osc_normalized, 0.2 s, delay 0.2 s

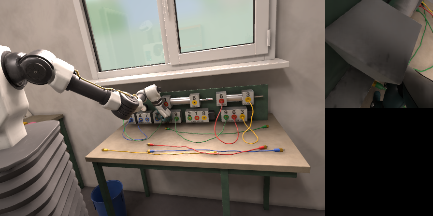R 418 -636 42, 39 28 -88, -40 -81 -43, 15, tips 17 25 107, 17 68 108, 6 44 73, -10 41 61, -22 40 56. Base. Camera -694 -437 478, 94 -18 -29, -23 -96 -14

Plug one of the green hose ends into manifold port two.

[-0.109, -0.026, 0.067, -0.097, 0.036, 0.058, 0.70, 0.000, 0.000, 0.000, 0.000, 0.000, 0.000, 0.000, 0.000, 0.000, 0.000, 0.001, 0.009, 0.007, -0.004, 0.009, 0.000, 0.000, 0.000]
